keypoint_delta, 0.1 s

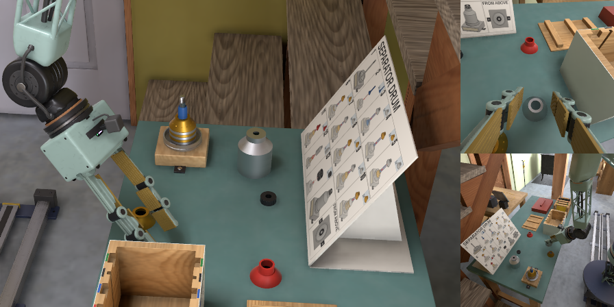R -106 905 985, 59 76 -27, -42 0 -91, 56. Camera 971, 2 60 80, 100 -3 0

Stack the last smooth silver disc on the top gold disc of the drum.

R504515497500500501500500501
